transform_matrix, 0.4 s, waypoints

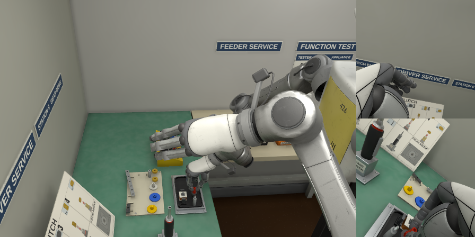R 521 -63 882, 6 0 -100, 99 13 6, 0, tips 17 39 134, 18 60 136, 7 48 68, -11 46 60. L 586 266 1394, 34 -66 -67, -90 -43 -3, 104, tips 9 10 133, 25 -112 135, 7 -113 135, -11 -113 131. Camera 600 762 1776, 0 -83 -56, -100 -2 4
right matrix: -0.127 0.990 0.059 0.521 0.992 0.128 -0.003 -0.063 -0.011 0.058 -0.998 0.882; gripper: 0.000; thumb: 0.017 0.039 0.134; index: 0.018 0.060 0.136; middle: 0.007 0.048 0.068; ring: -0.011 0.046 0.060
left matrix: 0.271 -0.900 0.341 0.586 -0.613 -0.435 -0.659 0.266 0.742 -0.031 -0.670 1.394; gripper: 0.104; thumb: 0.009 0.010 0.133; index: 0.025 -0.112 0.135; middle: 0.007 -0.113 0.135; ring: -0.011 -0.113 0.131

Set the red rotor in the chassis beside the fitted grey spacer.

right matrix: -0.127 0.990 0.060 0.520 0.992 0.128 -0.003 -0.062 -0.010 0.059 -0.998 0.880; gripper: 0.001; thumb: 0.016 0.048 0.131; index: 0.019 0.051 0.133; ring: -0.011 0.045 0.061
left matrix: 0.270 -0.900 0.342 0.586 -0.614 -0.435 -0.659 0.266 0.742 -0.032 -0.670 1.394
